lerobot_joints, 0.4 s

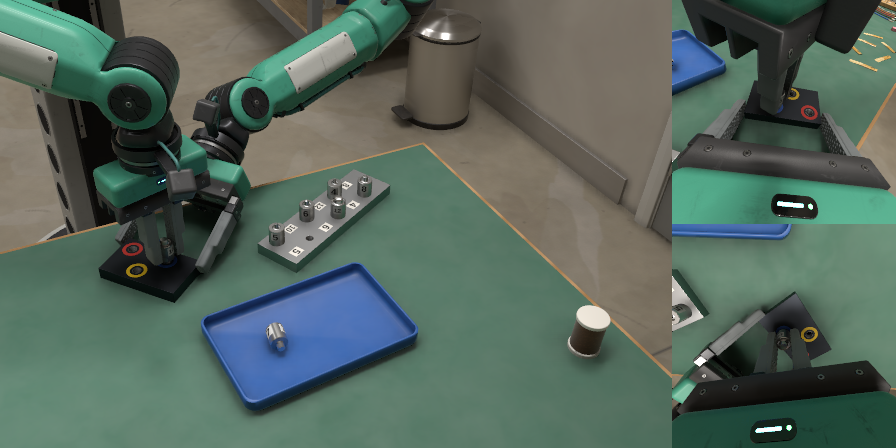R joints 100 27 -117 87 -80 68 49, 647 -144 36, 1 0 -100, 12 -99 0, 18. L joints 60 20 -85 95 -152 27 38, 626 -137 17, 48 -76 -43, -85 -53 0, 100. Torso joints 618. Camera 1287 -364 594, -64 46 -62, 57 82 2
{"right_j1.pos": 100.0, "right_j2.pos": 27.2, "right_j3.pos": -117.4, "right_j4.pos": 87.0, "right_j5.pos": -79.6, "right_j6.pos": 67.6, "right_j7.pos": 48.5, "right_grip.pos": 16, "left_j1.pos": 60.3, "left_j2.pos": 20.4, "left_j3.pos": -85.0, "left_j4.pos": 94.6, "left_j5.pos": -151.7, "left_j6.pos": 26.9, "left_j7.pos": 37.6, "left_grip.pos": 91, "t1.pos": 618.2}

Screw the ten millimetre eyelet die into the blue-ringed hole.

{"right_j1.pos": 101.7, "right_j2.pos": 26.5, "right_j3.pos": -120.5, "right_j4.pos": 87.0, "right_j5.pos": -77.2, "right_j6.pos": 65.3, "right_j7.pos": 100.4, "right_grip.pos": 0, "left_j1.pos": 60.0, "left_j2.pos": 20.4, "left_j3.pos": -84.9, "left_j4.pos": 94.4, "left_j5.pos": -152.0, "left_j6.pos": 26.7, "left_j7.pos": 37.7, "left_grip.pos": 81, "t1.pos": 619.4}
